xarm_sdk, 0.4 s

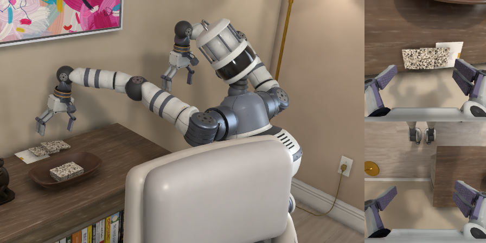R 342 31 249, 0 0 -100, 0 100 0, 120. L 575 446 77, 8 18 -98, 0 98 18, 120. Camera -831 1334 899, 60 -69 -41, -72 -68 9
right.set_servo_cartesian([342.0, 30.9, 249.0, 179.9, 0.1, 180.0])
right.set_gripper_position(850)
left.set_servo_cartesian([575.2, 446.4, 77.3, 169.7, 4.3, 179.2])
left.set_gripper_position(848)

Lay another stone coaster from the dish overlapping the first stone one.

right.set_servo_cartesian([342.0, 31.0, 249.0, 179.9, 0.1, 180.0])
left.set_servo_cartesian([562.8, 457.4, 113.7, 169.4, 3.9, 179.2])
